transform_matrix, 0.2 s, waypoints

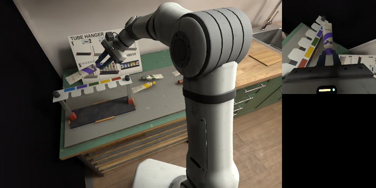R 435 473 259, -35 68 -64, 48 72 50, 22. Base. Head 14 49. Camera -1 169 624, 64 16 -75, 24 -97 0
matrix: -0.801 0.483 -0.352 0.435 0.137 0.721 0.679 0.473 0.582 0.496 -0.644 0.259; gripper: 0.022
base: 0.000 0.000 0.000
head: 0.247 0.855

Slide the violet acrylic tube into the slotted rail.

matrix: -0.985 0.026 -0.173 0.331 -0.066 0.861 0.504 0.451 0.162 0.507 -0.846 0.274; gripper: 0.001
base: -0.001 0.000 0.000
